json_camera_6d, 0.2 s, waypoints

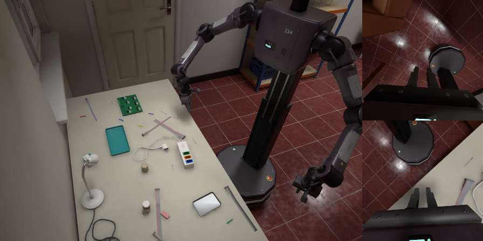R 56 -78 1634, 21 75 63, -27 67 -70, 18. L 588 353 1219, 12 55 82, -79 -44 42, 21. Base. Camera 1178, 4 -72 -70
{"right": {"position": [0.056, -0.078, 1.634], "rotation": [0.938, 0.021, -0.345, -0.270, 0.666, -0.695], "gripper": 0.018}, "left": {"position": [0.588, 0.353, 1.219], "rotation": [-0.595, 0.706, -0.384, -0.794, -0.442, 0.418], "gripper": 0.021}, "base": [0.000, 0.000, 0.000]}

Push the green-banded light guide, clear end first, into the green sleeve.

{"right": {"position": [0.056, -0.078, 1.634], "rotation": [0.938, 0.023, -0.347, -0.274, 0.664, -0.696], "gripper": 0.018}, "left": {"position": [0.588, 0.353, 1.219], "rotation": [-0.599, 0.700, -0.389, -0.793, -0.449, 0.412], "gripper": 0.021}, "base": [0.041, 0.001, -0.059]}
